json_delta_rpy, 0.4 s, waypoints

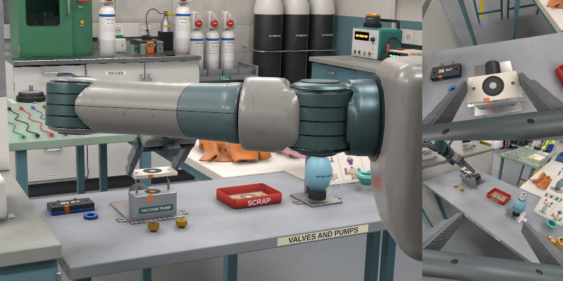R 535 -60 275, 44 74 -51, 85 -53 -3, 128. L 660 550 129, 65 30 -69, 42 -91 0, 109. Base. Camera -1016 413 568, 98 0 -22, 0 -100 2

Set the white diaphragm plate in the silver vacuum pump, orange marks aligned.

{"right": {"position": {"x": 0.0, "y": 0.0, "z": 0.1}, "rotation": {"roll": 0.0, "pitch": 0.1, "yaw": 0.0}}, "left": {"position": {"x": 0.2, "y": -0.1, "z": -8.1}, "rotation": {"roll": -0.2, "pitch": -0.5, "yaw": 0.0}, "grip": 0.77}, "base": {"forward": 0.1, "left": 0.1, "turn_left": 0.0}}
